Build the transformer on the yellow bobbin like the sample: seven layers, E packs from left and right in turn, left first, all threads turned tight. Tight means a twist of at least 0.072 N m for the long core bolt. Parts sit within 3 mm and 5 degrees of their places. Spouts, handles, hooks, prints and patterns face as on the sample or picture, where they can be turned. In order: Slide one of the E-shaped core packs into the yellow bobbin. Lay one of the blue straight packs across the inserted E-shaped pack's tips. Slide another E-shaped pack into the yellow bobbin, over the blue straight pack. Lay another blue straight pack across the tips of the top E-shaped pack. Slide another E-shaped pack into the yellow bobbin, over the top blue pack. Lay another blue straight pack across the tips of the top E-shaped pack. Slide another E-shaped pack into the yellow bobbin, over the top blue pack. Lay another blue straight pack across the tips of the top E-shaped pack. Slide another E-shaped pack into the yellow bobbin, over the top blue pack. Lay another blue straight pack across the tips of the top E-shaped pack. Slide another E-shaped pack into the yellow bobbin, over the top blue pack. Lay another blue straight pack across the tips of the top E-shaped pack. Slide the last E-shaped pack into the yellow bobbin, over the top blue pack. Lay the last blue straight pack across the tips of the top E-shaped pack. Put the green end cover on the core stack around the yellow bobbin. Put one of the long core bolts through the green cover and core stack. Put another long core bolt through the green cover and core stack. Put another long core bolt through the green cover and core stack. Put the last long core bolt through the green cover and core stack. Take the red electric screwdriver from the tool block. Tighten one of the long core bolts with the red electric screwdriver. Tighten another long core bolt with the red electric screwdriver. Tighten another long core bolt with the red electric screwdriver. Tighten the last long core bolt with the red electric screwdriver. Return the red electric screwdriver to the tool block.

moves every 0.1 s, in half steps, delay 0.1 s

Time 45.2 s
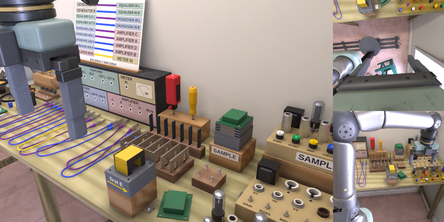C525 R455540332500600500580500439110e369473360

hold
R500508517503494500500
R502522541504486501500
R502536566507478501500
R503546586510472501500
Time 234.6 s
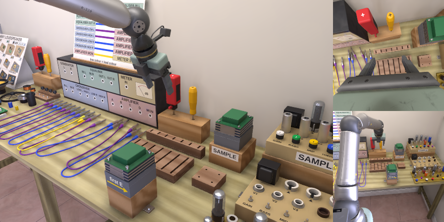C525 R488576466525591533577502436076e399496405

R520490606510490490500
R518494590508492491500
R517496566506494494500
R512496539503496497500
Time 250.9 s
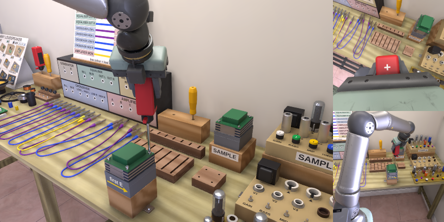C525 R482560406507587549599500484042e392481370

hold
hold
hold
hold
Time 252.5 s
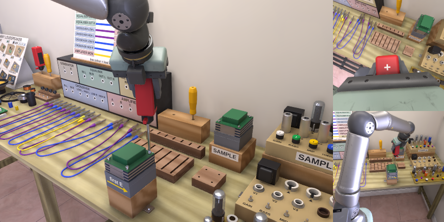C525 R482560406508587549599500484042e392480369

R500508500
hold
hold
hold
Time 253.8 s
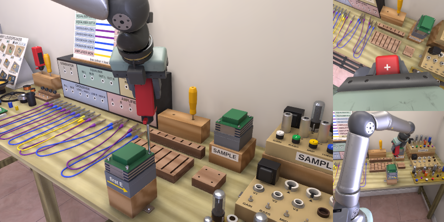C525 R482560406507587549599500486042e392481370

R474452464
R451448433
R442468422
R458504443
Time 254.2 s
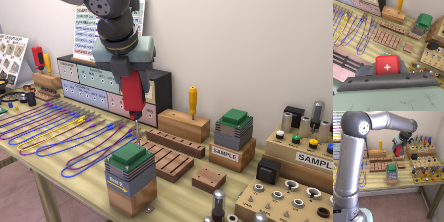C525 R474553396508587549599500484042e385477367

R471516464
R486522483
R497518497
hold
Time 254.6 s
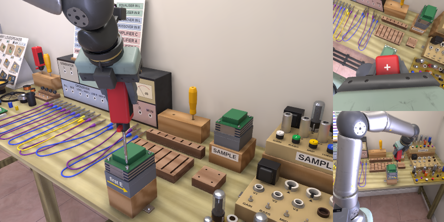C525 R470557390507587549599501484042e380476364

hold
hold
R500502500
R500506500
R500506500
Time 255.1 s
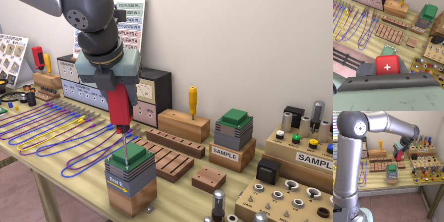C525 R470557390507587549599500484042e380476364

R500506500
R499508499
R499510499
R500512500
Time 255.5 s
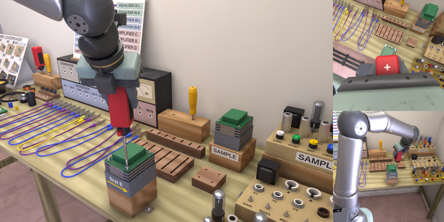C525 R470559390508587549599500484042e380476364

hold
R500512500
hold
hold
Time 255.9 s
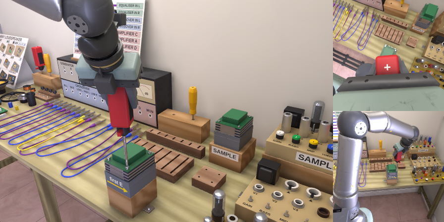C525 R470559390508587549599500484042e381476364

R500512500
hold
R500512500
hold
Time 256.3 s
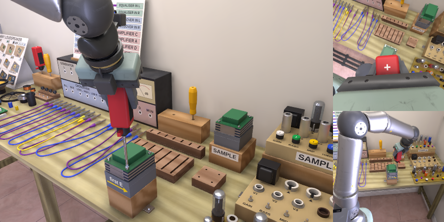C525 R470559390508587549599500484042e381476364

R500512500
hold
hold
hold
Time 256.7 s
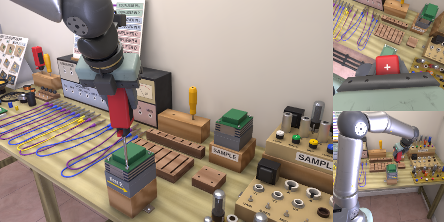C525 R470559390508587549599500484042e381476364

hold
hold
hold
hold
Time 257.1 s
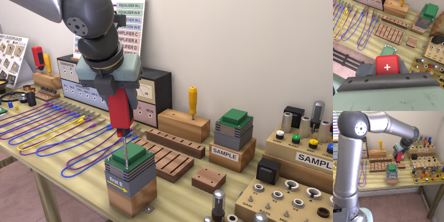C525 R470559390508587549599500484042e381476364

R500510500
hold
R500510500
hold
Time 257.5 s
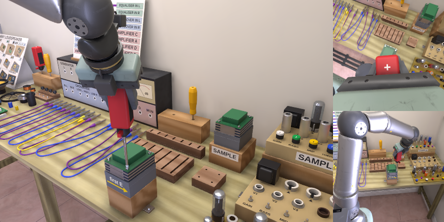C525 R470559390508587549599500484042e381476364

hold
R500510500
hold
hold
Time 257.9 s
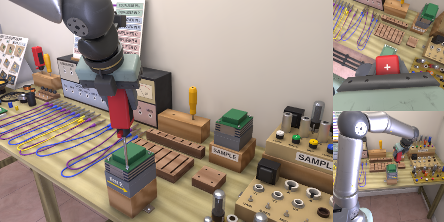C525 R470560390508587549599500484042e381476364

hold
R500510500
hold
hold
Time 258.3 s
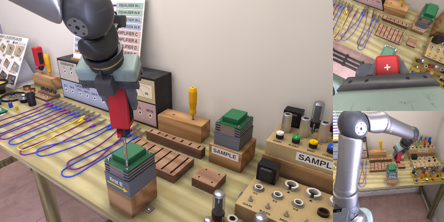C525 R470560390508587549599500484042e381476364

hold
hold
hold
R500510500
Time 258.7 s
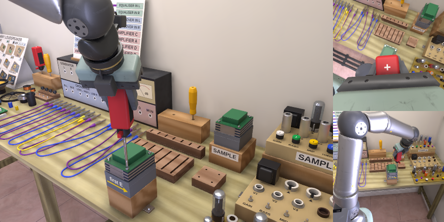C525 R470560390508587549599500484042e381476364

hold
hold
hold
hold
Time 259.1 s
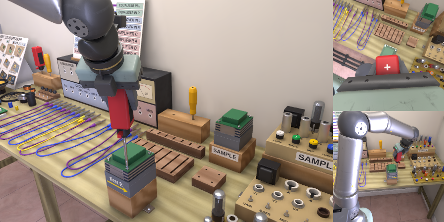C525 R470560390508587549599500484042e381476364

hold
hold
hold
hold
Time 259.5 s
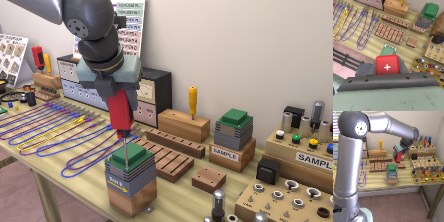C525 R470560390508587549599500484042e381476364

R500508500
hold
hold
hold
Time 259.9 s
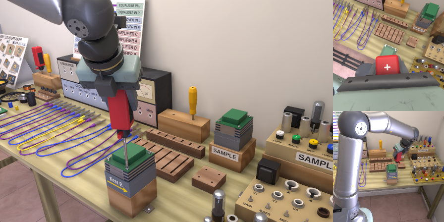C525 R470560390508587549599500484042e381476364

hold
hold
R500510500
hold
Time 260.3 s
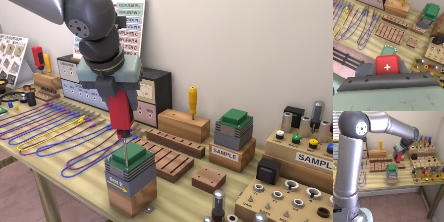C525 R470560390507587549599500486042e381476364

hold
hold
hold
hold
hold
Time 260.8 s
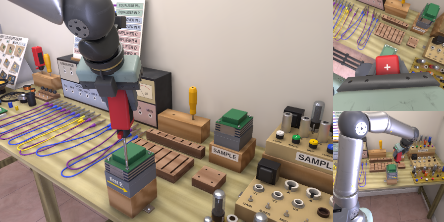C525 R469560390507587549599500485042e381476364

hold
R500488500
R496468501
R473456519
R447448538
R431450548
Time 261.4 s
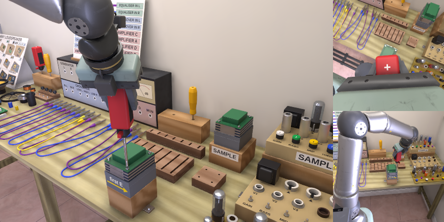C525 R469560391509588547599498485042e378476364

R452498535
R473516522
R486518509
R497514500
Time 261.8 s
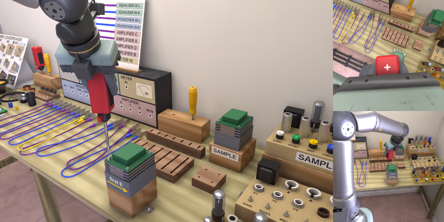C525 R457555399508587549599500484042e368473364

R500506500
hold
R500498500
hold
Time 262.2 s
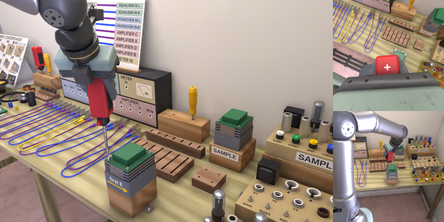C525 R457557399507587549599501484042e369473364

hold
R500502500
R500504500
R499506499
R499506499
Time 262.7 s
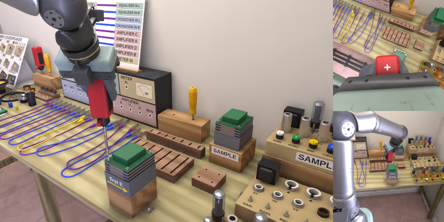C525 R457558399507587549599501484042e369473364

R500508500
R500510500
R499510499500500500500
R500512500
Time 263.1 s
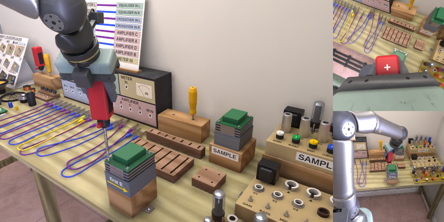C525 R457559399508587549599500484042e369473364

R500512500
hold
hold
hold
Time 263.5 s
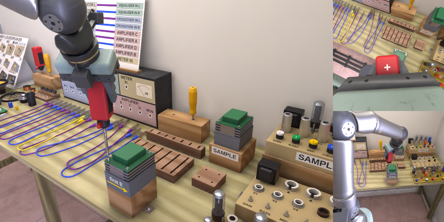C525 R457559399508587549599500484042e369473364

hold
hold
hold
hold
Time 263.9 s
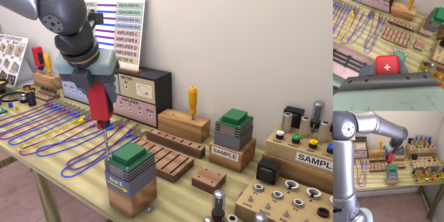C525 R457559399508587549599500484042e369473364

hold
hold
R500510500
hold
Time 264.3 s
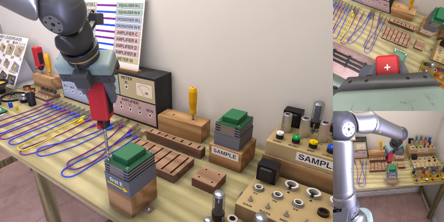C525 R457559399508587549599500484042e369473364

hold
hold
R500510500
R500510500
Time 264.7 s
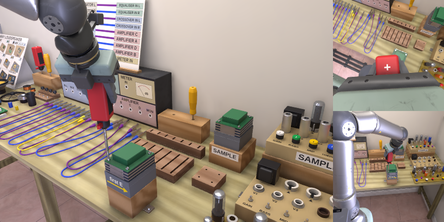C525 R457559399508587549599500484042e369473364

hold
hold
hold
hold
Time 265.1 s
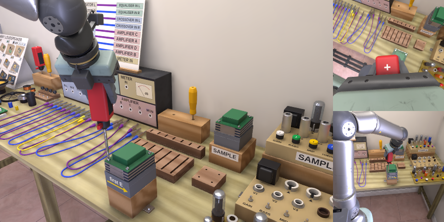C525 R457560399508587549599500484042e369473364

hold
hold
hold
hold
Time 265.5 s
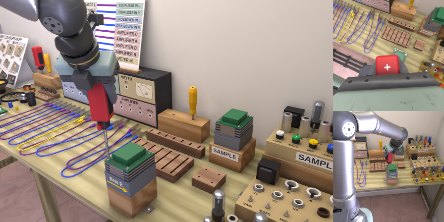C525 R457560399508587549599500484042e369473364

hold
hold
R500508500
hold
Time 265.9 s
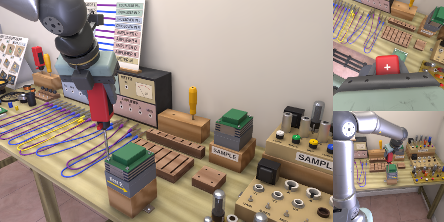C525 R457560399508587549599500484042e369473364

R500508500
hold
hold
hold
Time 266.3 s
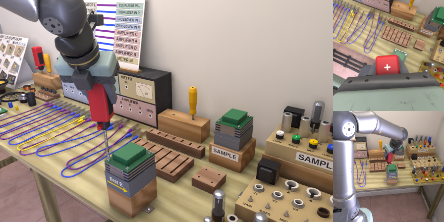C525 R457560399508587549599500484042e369473364

R500508500
hold
hold
hold
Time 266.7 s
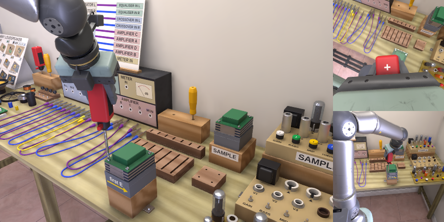C525 R457560399508587549599500484042e369473364

R500508500
hold
hold
hold
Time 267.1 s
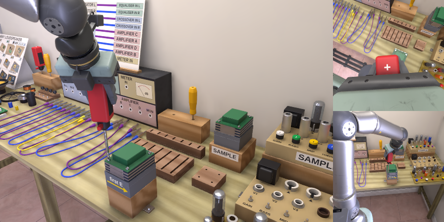C525 R457560399507587549599500485042e370473364

hold
hold
hold
hold
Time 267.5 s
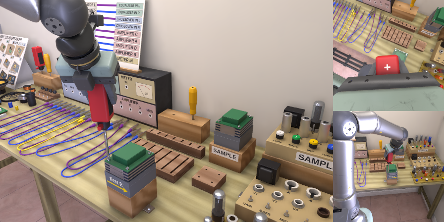C525 R457560399507587549599500485042e370473364

hold
hold
hold
hold
R500510500
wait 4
R501480501
R504454507
R516442538499508499500
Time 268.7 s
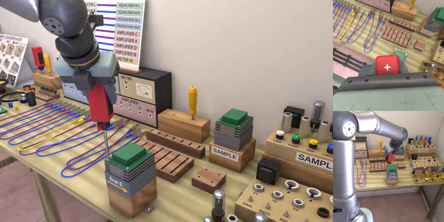C525 R457560400507587549599501485042e369474364

R527458570500512497500
R541490596500512500500
R543500600501512501500
R543500600501512499500
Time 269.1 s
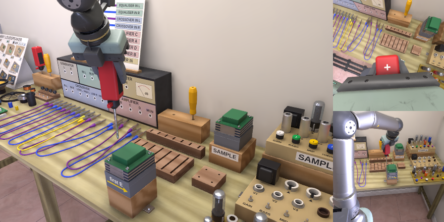C525 R464552416512587548597500476042e374475369

R543502600501512499500
R543504600500512500500
R541504601500512500500
R541504601500512500500
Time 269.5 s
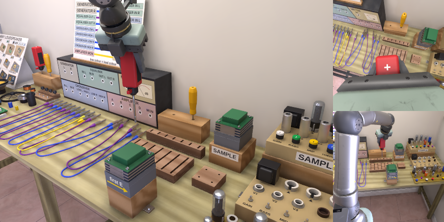C525 R472552436515587547595500469042e383478375

R541502598501512499500
R544502598501514499500
R543504600501514499500
R543504600500512500500
